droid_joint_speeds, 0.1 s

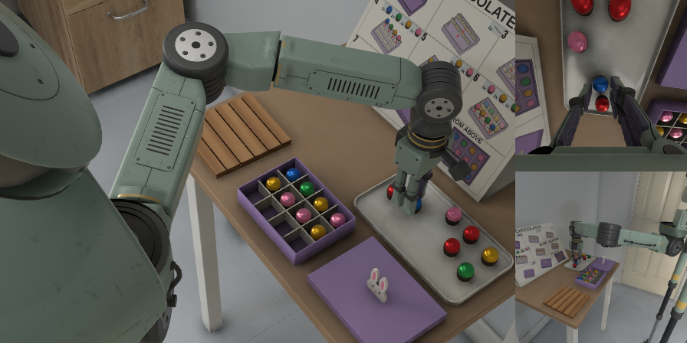R joints -49 100 98 93 80 82 41, 773 35 38, 0 0 -100, -99 -14 0, 31. Torso joints 616. Base. Camera 99 -472 1054, 36 53 -76, 82 -57 0

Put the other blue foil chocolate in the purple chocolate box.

[0.00, 0.01, 0.00, 0.00, -0.01, 0.01, -0.04, 0.80, 0.000, 0.000, 0.000, 0.00]
